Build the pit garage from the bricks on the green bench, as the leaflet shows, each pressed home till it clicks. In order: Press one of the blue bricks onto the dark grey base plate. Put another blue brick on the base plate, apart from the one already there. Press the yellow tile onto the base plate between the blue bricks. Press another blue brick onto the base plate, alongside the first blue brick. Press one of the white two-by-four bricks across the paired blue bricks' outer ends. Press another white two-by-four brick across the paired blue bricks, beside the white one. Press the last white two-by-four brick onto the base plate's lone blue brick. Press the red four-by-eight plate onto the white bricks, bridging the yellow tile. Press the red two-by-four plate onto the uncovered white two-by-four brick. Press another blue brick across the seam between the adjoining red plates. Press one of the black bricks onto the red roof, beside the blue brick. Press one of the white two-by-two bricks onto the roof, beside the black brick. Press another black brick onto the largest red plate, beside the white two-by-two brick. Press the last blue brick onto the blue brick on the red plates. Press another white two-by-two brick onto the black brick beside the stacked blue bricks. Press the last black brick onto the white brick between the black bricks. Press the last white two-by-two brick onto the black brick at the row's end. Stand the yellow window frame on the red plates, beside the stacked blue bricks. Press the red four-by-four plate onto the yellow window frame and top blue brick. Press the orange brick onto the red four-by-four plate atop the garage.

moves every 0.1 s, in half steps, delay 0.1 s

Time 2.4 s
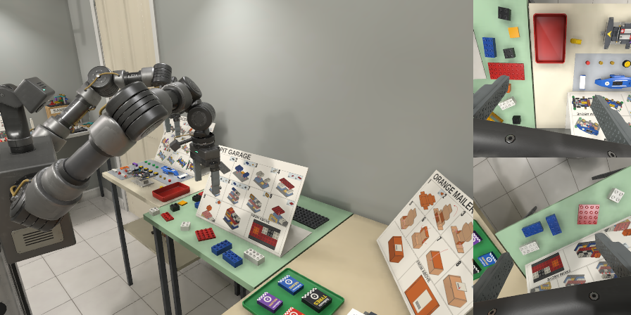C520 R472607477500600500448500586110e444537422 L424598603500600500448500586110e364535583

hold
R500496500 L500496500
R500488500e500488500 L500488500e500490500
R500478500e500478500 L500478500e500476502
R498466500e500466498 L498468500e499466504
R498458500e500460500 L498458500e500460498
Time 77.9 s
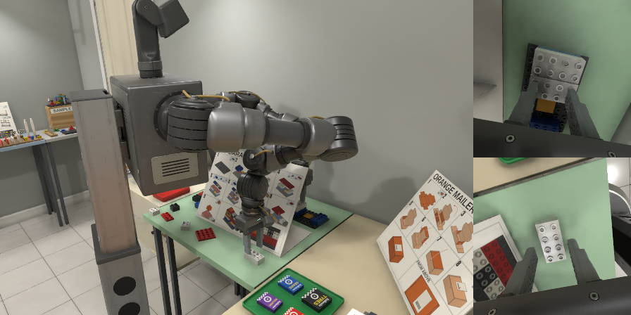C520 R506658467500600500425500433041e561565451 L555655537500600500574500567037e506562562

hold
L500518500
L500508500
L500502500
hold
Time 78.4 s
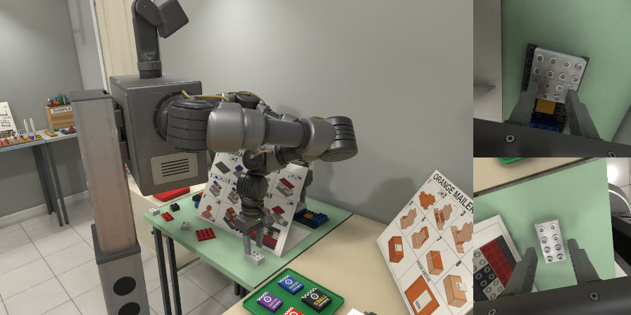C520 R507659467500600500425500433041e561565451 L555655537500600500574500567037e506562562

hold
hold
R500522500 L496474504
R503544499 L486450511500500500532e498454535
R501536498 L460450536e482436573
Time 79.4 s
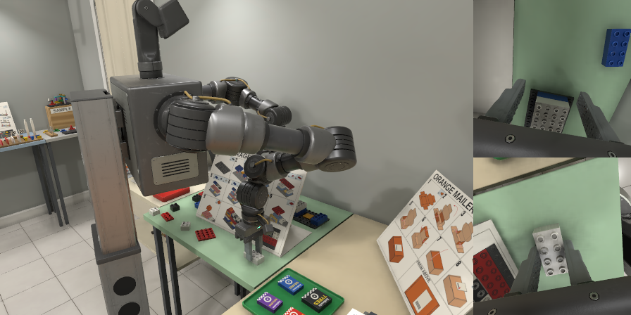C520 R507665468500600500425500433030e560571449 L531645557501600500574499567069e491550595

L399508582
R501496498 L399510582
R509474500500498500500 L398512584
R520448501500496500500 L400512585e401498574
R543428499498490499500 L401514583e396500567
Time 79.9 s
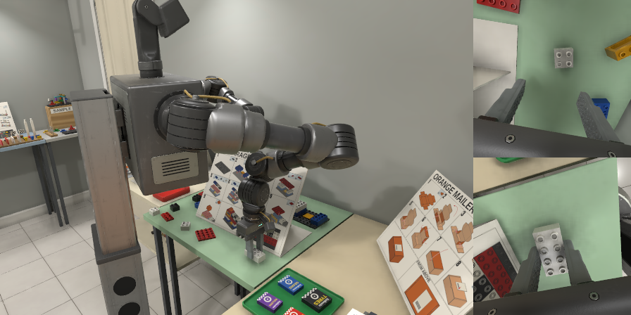C520 R509660467500600500426500432030e562566448 L504648579500600500574500567069e467551618

R563416498498484499500 L401516578e390502560
R576410500500482500500 L396520562e394506548
R581410498500480500500 L391524540
R585410500500480500500 L396526498
R586410502500480500500 L407528463
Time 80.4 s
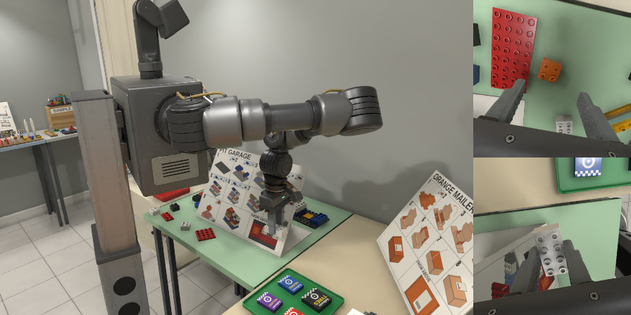C520 R529636467500600500439500421030e567539430 L476654592500600500574500567069e440553630

R589414506500480500500e492414431 L429530454
R591418514500480500500 L452528463
R590426529500482500500 L474518480
R591436547500484500500 L492508494
R586458569498478499500
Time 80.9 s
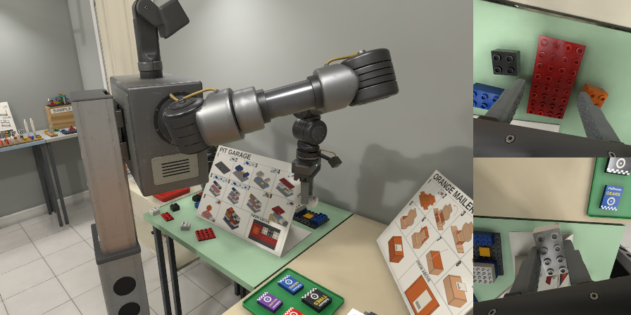C520 R553615473500600500453500412030e565521419 L465659584500600500574500567069e438559630

R577480587498466499500e494482575
R566502602501450498500e492496597
R555522605501436498500e491510605
R541548598501428498500e489528604
R528570588501428498500e487542598
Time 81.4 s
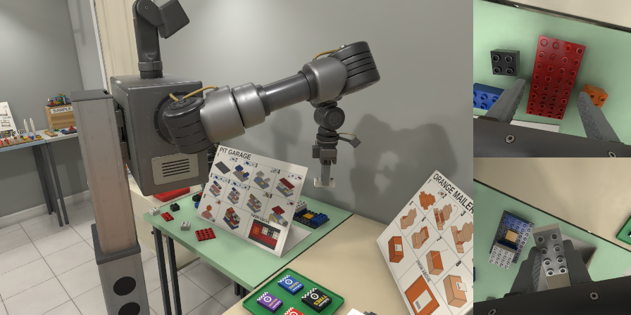C520 R569617498499600499500499400030e562522443 L465659584500600500574500567069e438559630

R516592577501430498500e485560593
R505604567501432498500e483570585
R498614559503436499500e482580572
R495614551503442499500e478592563
R496598536501456498500e479584548
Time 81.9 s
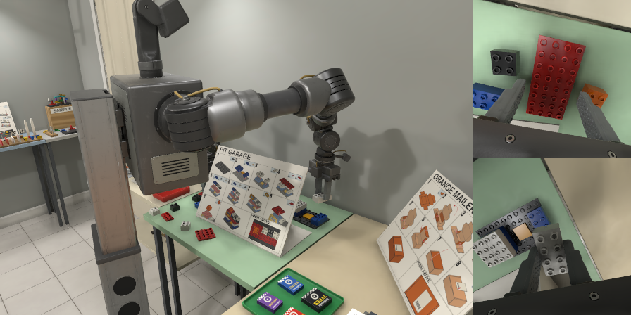C520 R571643516499600500556500417030e557541465 L465659584500600500574500567069e438559630

R496578522501472498500e485574530
R496548512501486498500
R497528501
R498512499
R498504499
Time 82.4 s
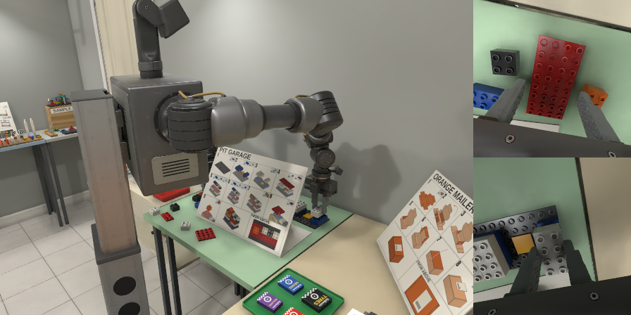C520 R571655519500600500567500426030e555552469 L465659584500600500574500567069e438559630

hold
hold
R503506499
R503512499
R502514501500498500500
R500512500
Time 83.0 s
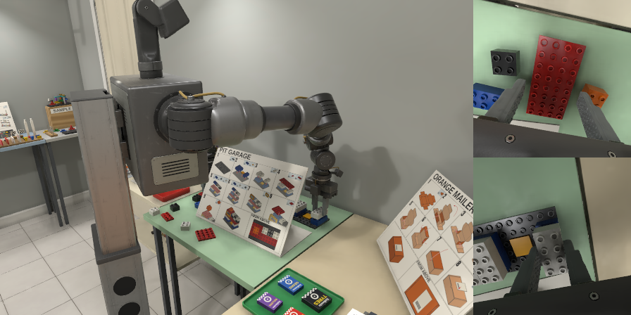C520 R571657519500600500567500426030e554554470 L465659584500600500574500567069e438559630

R500510500
R500510500
R500512500
hold
hold
R500512500502500501511
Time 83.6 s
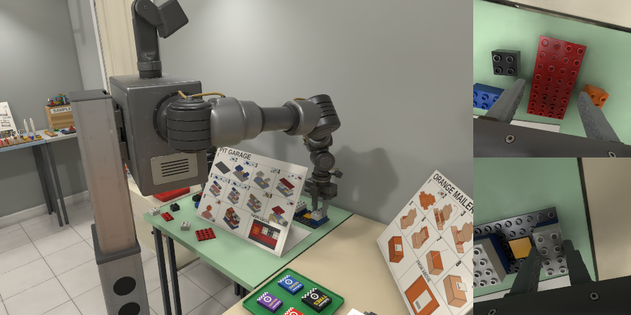C520 R571658519500600500567500426030e554554470 L465659584500600500574500567069e438559630

hold
R501510498
hold
R498484499
R498464499
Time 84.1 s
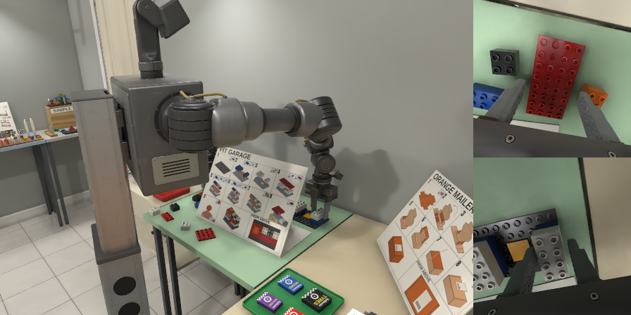C520 R571659519500600500567500426041e554554470 L465659584500600500574500567069e438559630

R500460500
R500476500
hold
hold
R500500500498500499470
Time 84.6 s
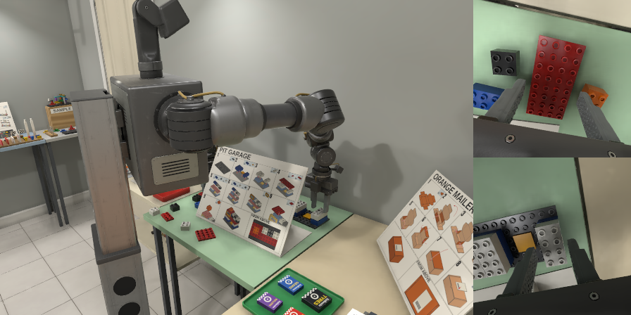C520 R571653519500600501567500426041e555550469 L465659584500600500574500567069e438559630

hold
hold
hold
hold
hold
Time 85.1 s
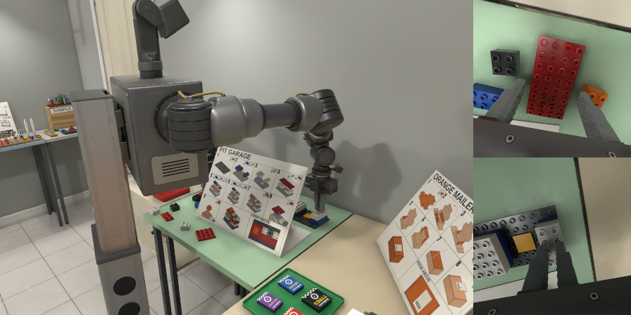C520 R571653519500600500567500426011e555550469 L465659584500600500574500567069e438559630

hold
R500506500
R500514500
R499522497
R501524498
R501528498
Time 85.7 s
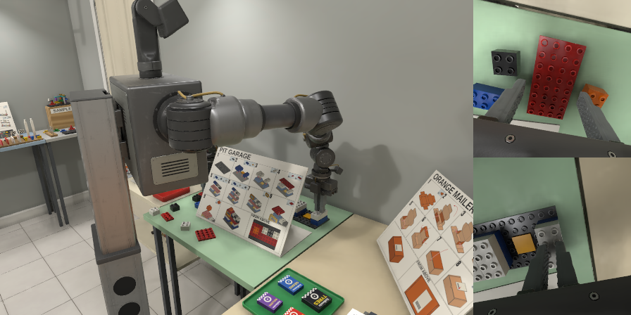C520 R571655519501600500567500426011e555552470 L465659584500600500574500567069e438559630

R501522498
R499512497
R499502497
hold
R501500498
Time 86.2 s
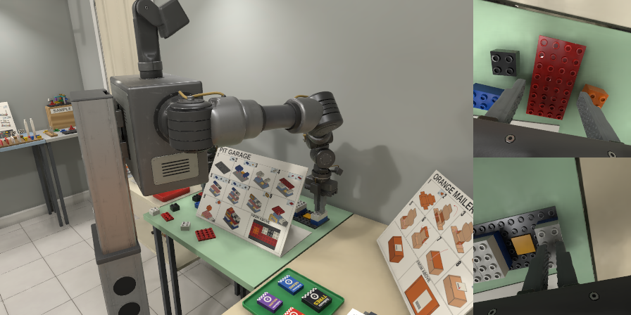C520 R571655519500600500567500426011e555552469 L465659584500600500574500567069e438559630

hold
R500500500
R500496500 L500504500
R498472499 L500528500500498500500
R499440497500500500530 L500548500
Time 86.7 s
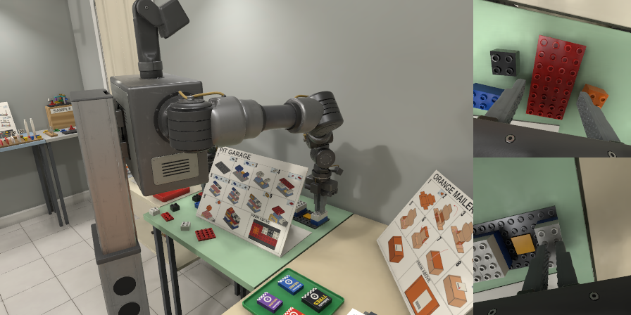C520 R571653519500600500567500426011e555550469 L465661584500600500574500567069e438561629

R498408495 L497540501
R495390488 L499518502
R492380480 L501504498
R490376471 L499502497500500500460
R487378458e505406445 L499500497500500500460
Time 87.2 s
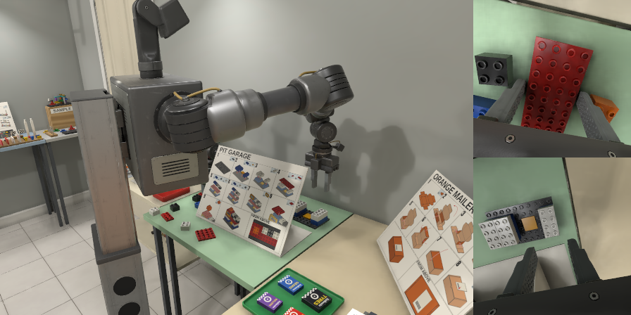C520 R570624515501600500567500426041e559529460 L465667584500600500574500567069e438565629

R481384448e502410436 L500500500500500500460
R476392435e502420423
R470404421e501430411 L500500500500500500490
R466426405e501444398 L500500500500500500490
R462450392e501460389 L500496500500500500490
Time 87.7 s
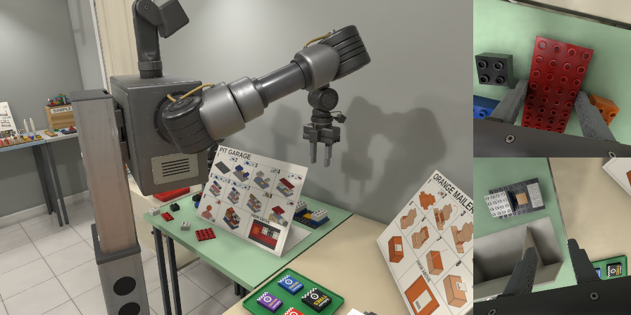C520 R563598496501600500567500426041e559509438 L465667584500600500574500567063e438565629

R459488384e506486389 L500470500e502476505
R458522386e509510395 L503442504e500456509
R463560395e514536413 L521432526e490446511
R470586412 L540438551e487448509
R476606435 L570456561e507456504
